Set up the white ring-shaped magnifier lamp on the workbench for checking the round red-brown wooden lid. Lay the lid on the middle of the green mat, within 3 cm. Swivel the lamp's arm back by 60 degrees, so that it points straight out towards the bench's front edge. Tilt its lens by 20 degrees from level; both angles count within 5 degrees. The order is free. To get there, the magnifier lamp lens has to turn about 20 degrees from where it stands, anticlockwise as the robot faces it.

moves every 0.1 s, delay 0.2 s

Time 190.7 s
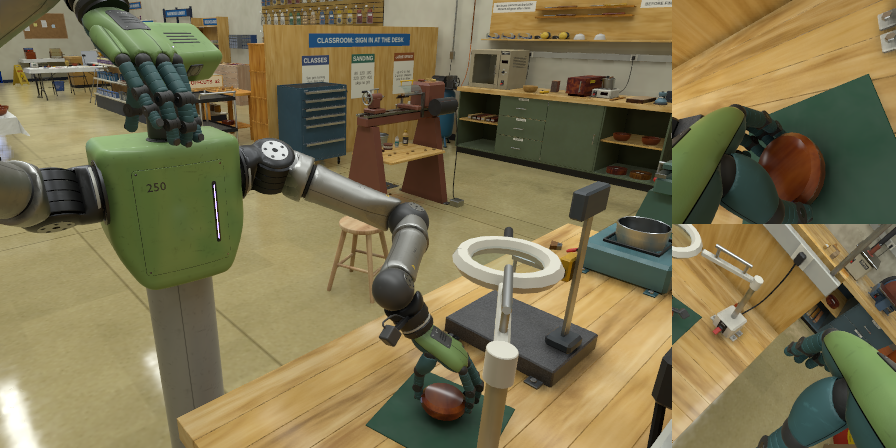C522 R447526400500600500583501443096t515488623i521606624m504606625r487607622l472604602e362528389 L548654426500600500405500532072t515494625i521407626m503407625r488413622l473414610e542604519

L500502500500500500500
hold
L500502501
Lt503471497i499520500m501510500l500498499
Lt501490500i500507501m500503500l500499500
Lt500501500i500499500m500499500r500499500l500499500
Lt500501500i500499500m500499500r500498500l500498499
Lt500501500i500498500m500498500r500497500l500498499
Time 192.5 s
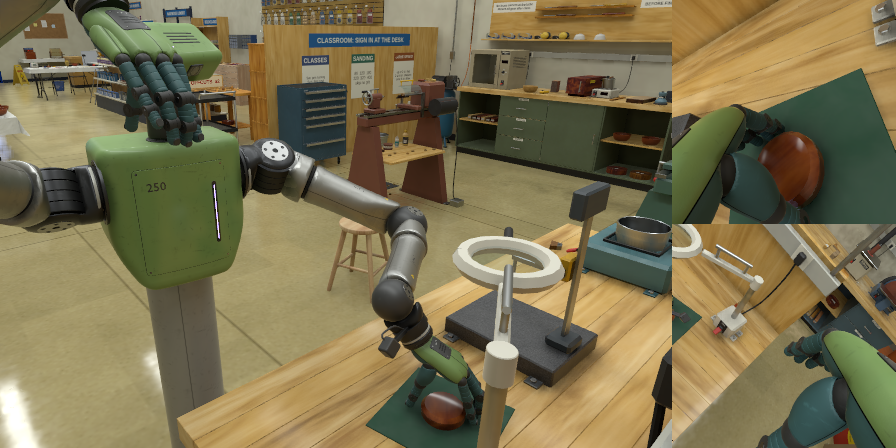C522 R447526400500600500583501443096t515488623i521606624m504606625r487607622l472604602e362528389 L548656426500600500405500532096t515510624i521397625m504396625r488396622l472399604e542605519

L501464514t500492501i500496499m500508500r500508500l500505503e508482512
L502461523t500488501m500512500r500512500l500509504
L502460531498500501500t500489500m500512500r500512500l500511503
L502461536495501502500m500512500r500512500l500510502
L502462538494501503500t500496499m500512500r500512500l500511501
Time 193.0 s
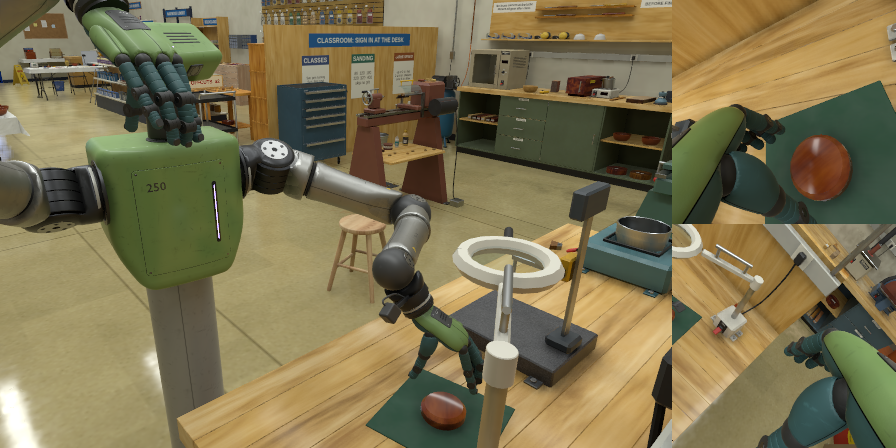C522 R447526400500600500583501444096t515488623i521606624m504606625r487607622l472604602e362528389 L548641432500600500405500532087t515503626i521397625m504404625r488404622l473405607e545598525

L502463539494501503500t500491500m500512500r500512500l500511500
L502463538493502503500t500489500m500512500r500511500l500505500
L502462538493502504500t500491500m500505500r500505500l500504500
L504459536493501504500t500491500m500504500r500504500
L506457532493501503500t500498500i500503501r500492500l500492500
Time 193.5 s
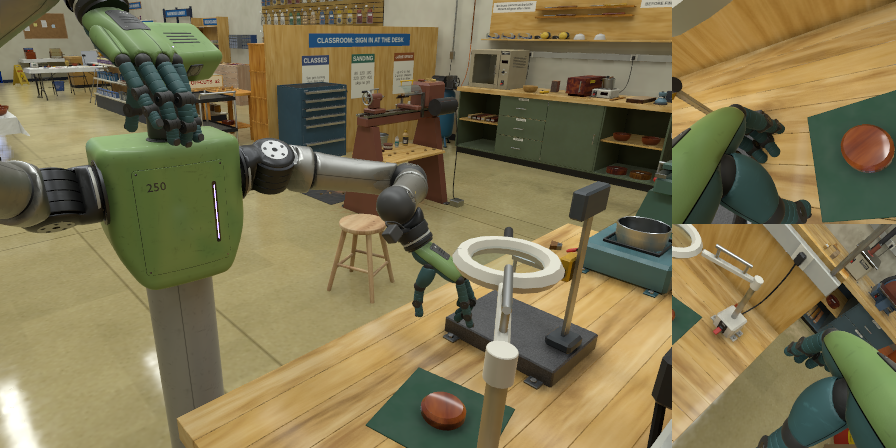C522 R447526400500600501583501443096t515488623i521606624m504606625r487607622l472604602e362528389 L549620452496599488406500534064t515489625i521397625m504423626r488423622l473423609e545584551

L509456527493501503500t501486497i500511502m500506498r500493500l500493500
L513455523493501503500t500498499i500504500m500501499r500502500l500503500
L519453517493501503500t499499500i500505499m500499500r500505500l500503500
L523454510493501503500i500507499r500505500l500503500
L529456503493501503500i500510500r500503500l500502500
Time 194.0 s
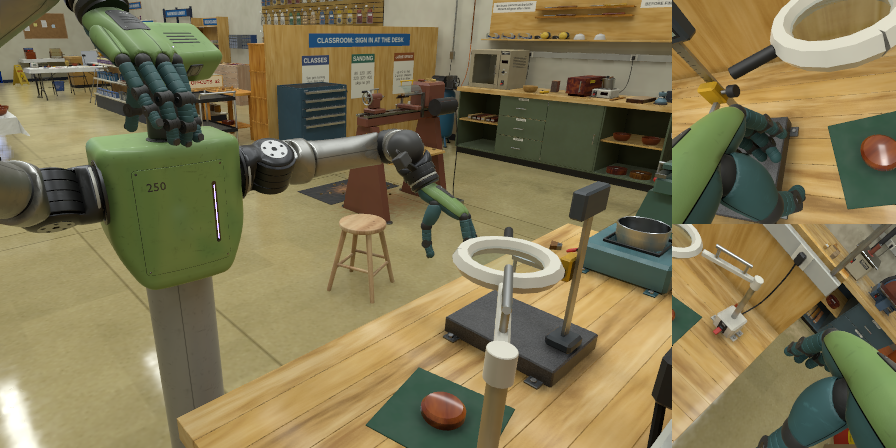C522 R447526400500600500583501443096t515488623i521606624m504606625r487607622l472604602e362528389 L553596469490596475407499537044t516476623i521405627m504429624r488420622l473419610e535568574

L533460496493501503500i500511500
L537466489495501502500i500510500
L539474484497501501500i500511500e521513463
L534488480t501493499i500502500m500502500
L526500481t502479495i500507499m500506499
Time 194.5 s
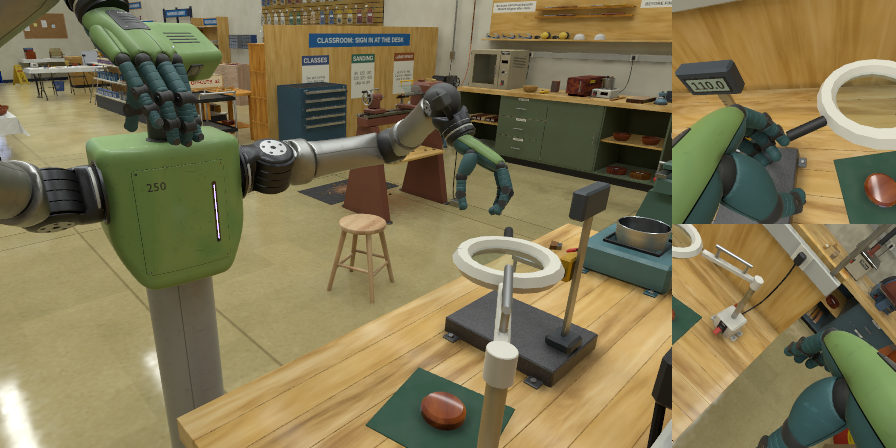C522 R447526401500600500582500443096t515488623i521606624m504606625r487607622l472604602e362528389 L570573469484592464408499539043t515480624i521418626m504427625r488426622l472423610e538570570

L514504488t500501500i500504499m499500500
L504502496i500504500m500498500
hold
hold
L498512494
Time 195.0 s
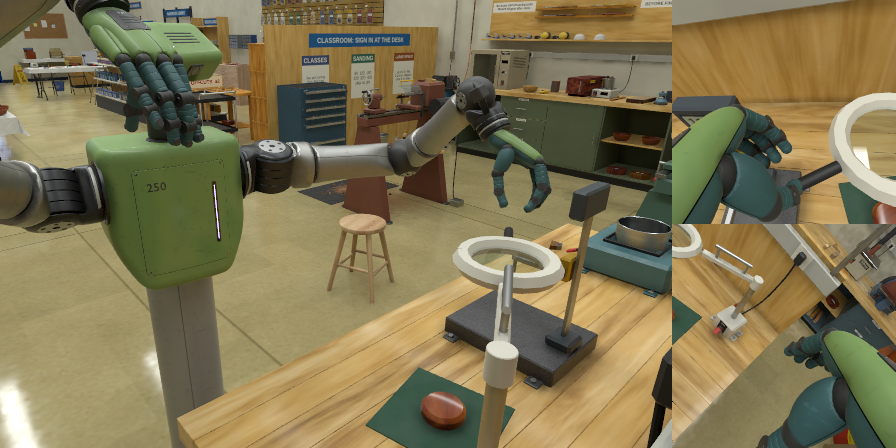C522 R447526401500600500583500443096t515488623i521606624m504606625r487607622l472604602e362528389 L581570461483591463408499539035t515477624i521426625m504428625r488426622l472424610e543573558

L495523489t500501500
L494528487
L495528488t500497500i500503500m500502500r500503500l500501500
L495526490t500495500i500505500m500504500r500506500l500503500
L496520492i500506500m500504500
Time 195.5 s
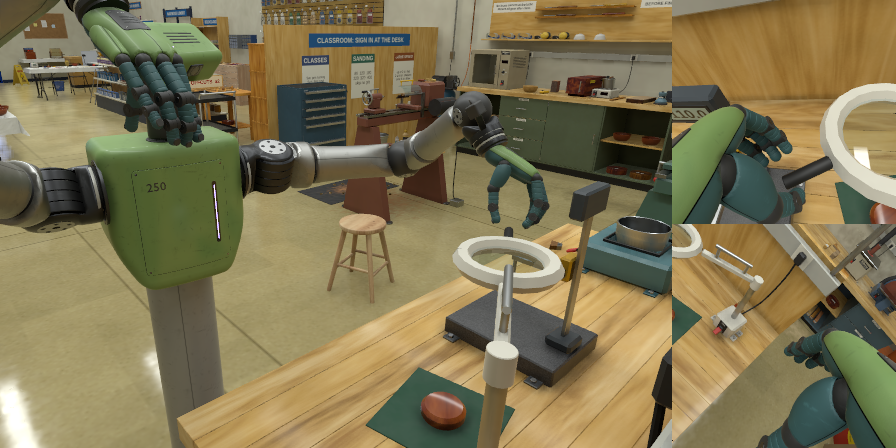C522 R447526400500600500583501443096t515488623i521606624m504606625r487607622l472604602e362528389 L579580457483592463408499539037t515479624i521427626m504427625r488426622l472424610e543575559

L498511495t500496500i500506500m500504500r500506500l500503500
Lt500496500i500506500m500504500r500506500l500504500
Li500506500m500504500r500506500l500504500
Lt500496500i500506500m500504500r500506500l500505500
Lt500496500i500506500m500504500r500506500l500505500
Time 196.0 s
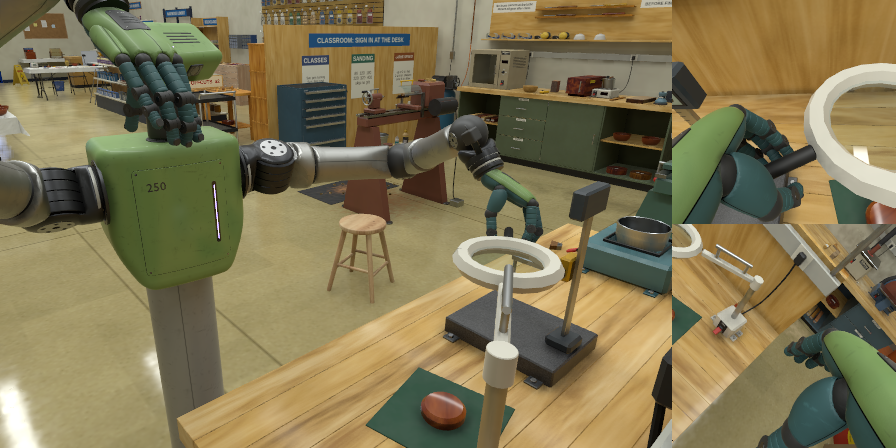C522 R447526400500600500583501443096t515488623i521606624m504606625r487607622l472604602e362528389 L578587454483592463408499539024t515473624i521435626m504433625r488435622l472428610e543576559

Lt500496500i500506500m500504500r500506500l500506499
Lt500496500i500506499m500504500r500506500l500506499
Lt500496500i500506499m500504500r500506500l500506500
Lt500496500i500506500m500504500r500505499l500505500
L498500501500499500500t500496500m500504500l501505500
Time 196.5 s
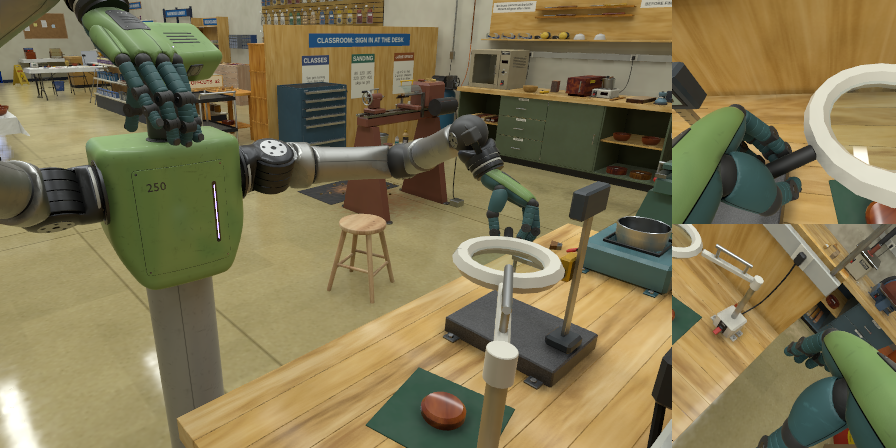C522 R447526400500600500582501443096t515488623i521606624m504606625r487607622l472604602e362528389 L578587454483592463408499539011t515467624i521444626m504439625r488444622l472436609e543576559

L488498504501497500500t500496500i500500499m500504500l501505500
L477496507503494499500t500499500i500500499m500504500l500505500
L467493508504492499500t500501500m500504500l500504500
L459492508504490499500m500505500
L452490507505489499500t501484494i499510496m500502498r500502500l500503500
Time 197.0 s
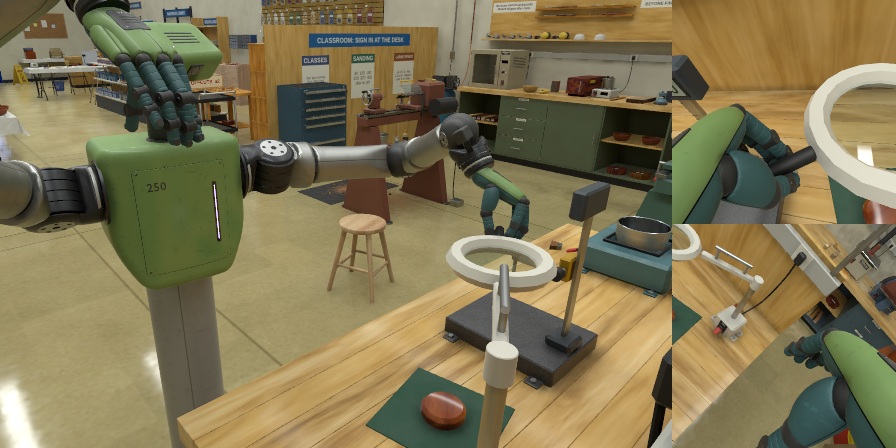C522 R447526400500600500583501443096t515488623i521606624m504606625r487607622l472604602e362528389 L573586456486592464406499534002t515463624i521446626m504445625r488449621l473445609e542575560

L448488505506488500500t504468486i498519492m500505496l500503500
L447488502506488501500t506458477i498526488m500507495e512500461
L449489499506488501500t506464479i499528486e512491457
L458490497505490501500t504470483e508476466
L468492495504493501500t503472484i499529486m501503498e503464480
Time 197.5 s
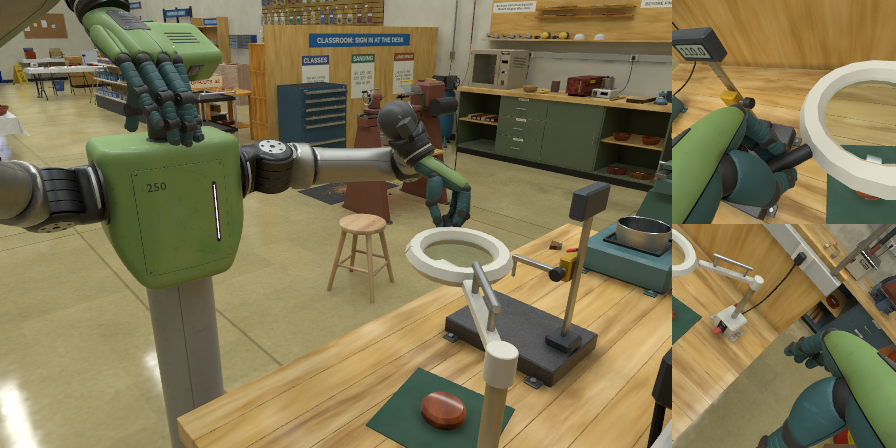C522 R447526400500600500582501443096t515488623i521606624m504606625r487607622l472604602e362528389 L547582459494595470401498513000t516455622i519443626m504451622r488451621l472449609e546575551

L473493495503495501500e500459486
L474494494503495501500e497458486
L467493491504493502500e494450477
L460490487505491503500e489443466
L455489483505489503500e483441457
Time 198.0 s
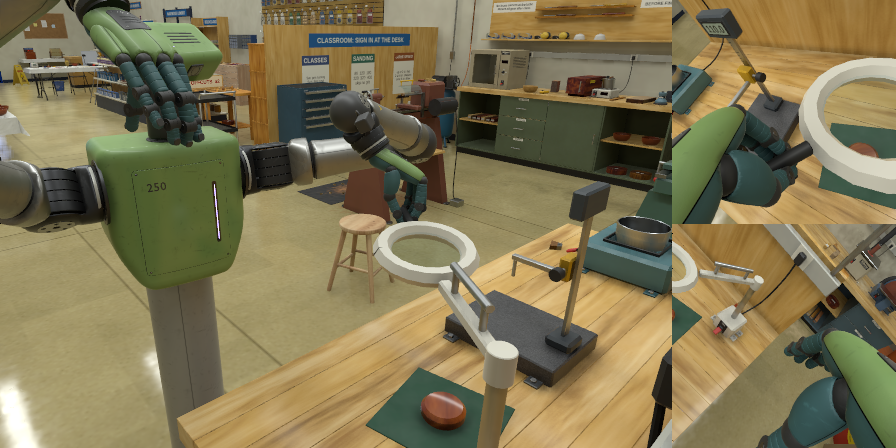C522 R447526401500600500582501443096t515488623i521606624m504606625r487607622l472604602e362528389 L529578458498597476400497497000t517455622i521444626m505453621r488451621l472449609e547557538

L453489479505489503500e476444451
L452488475505488503500e468444450
L453488471505488504500e459445454
L457489470504489504500t500471484e455451461
L464491472503490504500e456460468
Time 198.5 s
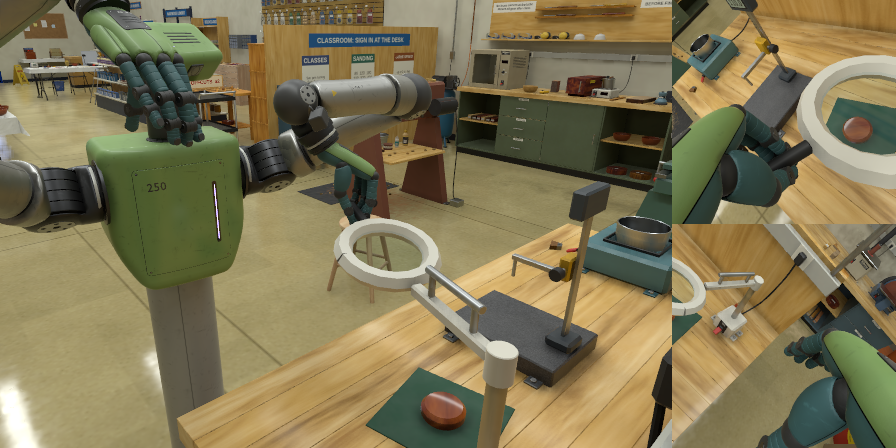C522 R447526401499600500583501444096t515488623i521606624m504606625r487607622l472604602e362528389 L506574450498599484403494475000t518455622i521444626m505453621r488451621l472449609e536527515

L472492474503492504500e461469475
L477493477502494504500e466477481
L485495483500496503500e477486488
L494497491e490494495
Le498499499
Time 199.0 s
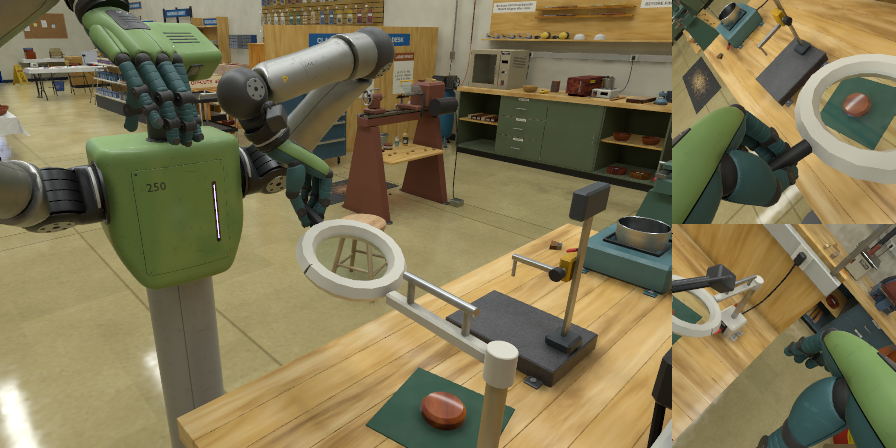C522 R447526401500600500582501443096t515488623i521606624m504606625r487607622l472604602e362528389 L487569437496599490411492456000t518456622i521444626m505453621r488451621l472449609e514507499

hold
Lt499471484
L500500496t499485493i499515494m500501499
Lt501500500i500501500m500501500
L500500497t500501500i500499500m500499500r500499500l500499500
Lt500501500i500499500m500498500r500498500l500498500
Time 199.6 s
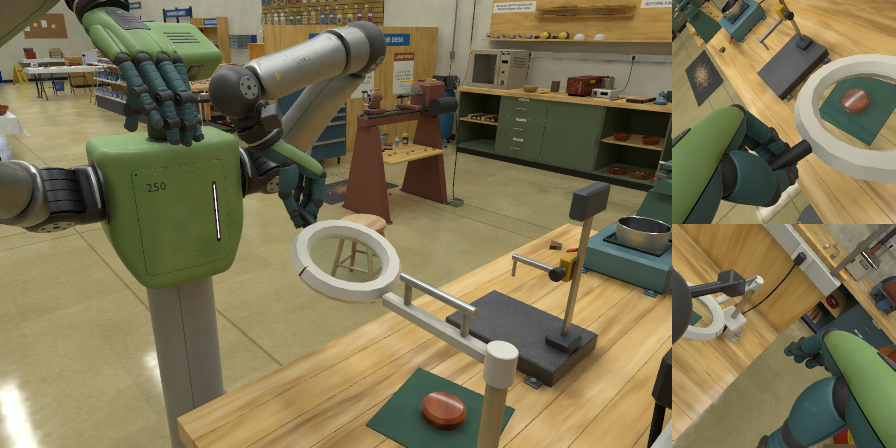C522 R447526401500600500583500443096t515488623i521606624m504606625r487607622l472604602e362528389 L485569436495599490412491454000t517456622i521443626m505453621r488451621l472449609e512505498

Lt500501499i500499499m500497500r500497500l500497500
Lt500502500i500498500m500496501r500496500l500496500
Lt499511501i500492499m500488502r500489500l499489500
Lt498516502i500487499m500485503r500484500l500486500
Li500491499m499485503
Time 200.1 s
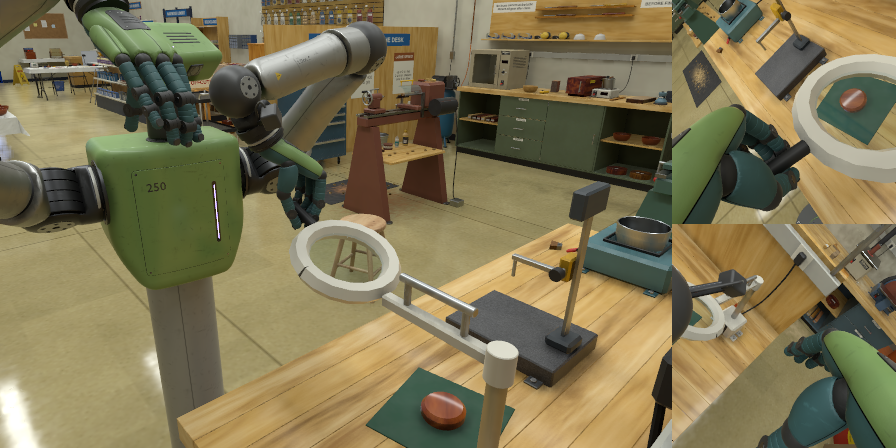C522 R447526400500600500582501443096t515488623i521606624m504606625r487607622l472604602e362528389 L485569435494599489411490455004t518461623i521438626m505447622r488445621l472444609e512505498

Lt498508501i500497500m499490502r500491500l500491500
Lt499503500l500494500
hold
hold
Lm500499500
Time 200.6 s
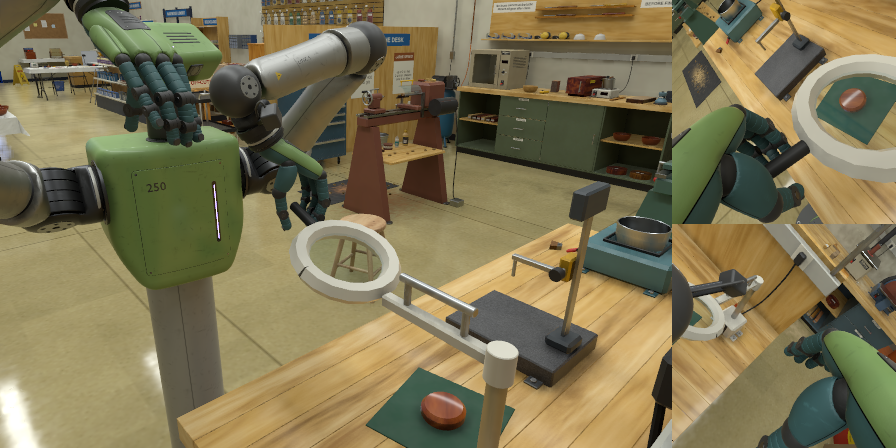C522 R447526400500600500582501443096t515488623i521606624m504606625r487607622l472604602e362528389 L485569435494599489411490455029t515475624i521430625m504432625r488431621l472429609e512506498

L501493501t500506500i500495500m500494500r500495500l500495500e494493505
L503480502t500511500i500490500m500489500r500489500l501491500e485483514
L505467503t500514500i500486500m500486500r500486500l501489500e479478521
L509459504e485483521
L515456505t500506500l500496500e495491519
L522458506l500496500e502497517
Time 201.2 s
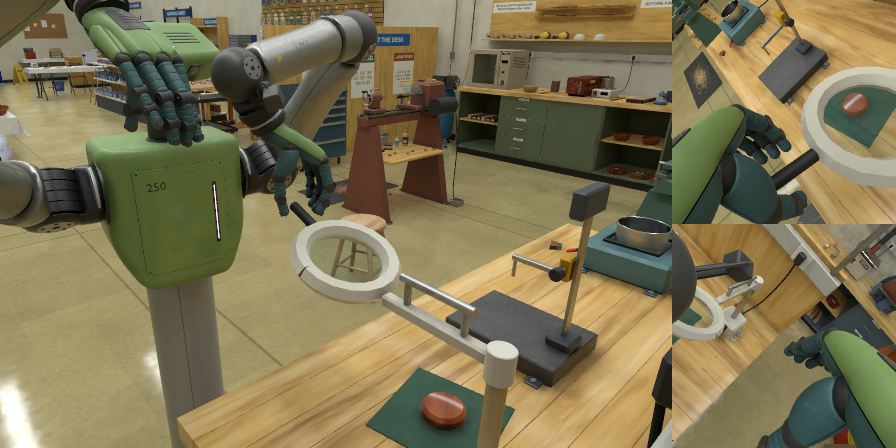C522 R447526401500600500583501443096t515488623i521606624m504606625r487607622l472604602e362528389 L487561436494599490411490455049t515485624i521421626m504421625r487420621l473420609e506500503

L527463506e505500515
L528471505l500498500e507501512
L522482503
L510493502
hold
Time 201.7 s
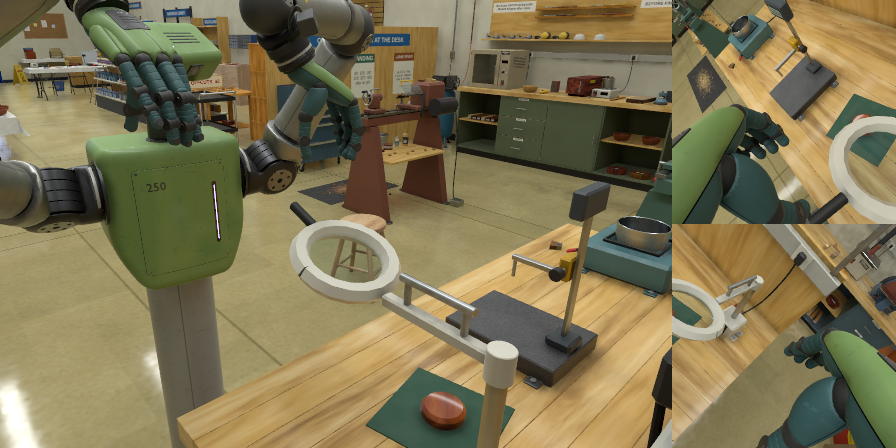C522 R447526401500600500583501443096t515488623i521606624m504606625r487607622l472604602e362528389 L499540439494599490411490455060t515491624i521416626m504416625r487415621l473413609e507498512

hold
hold
hold
hold
hold
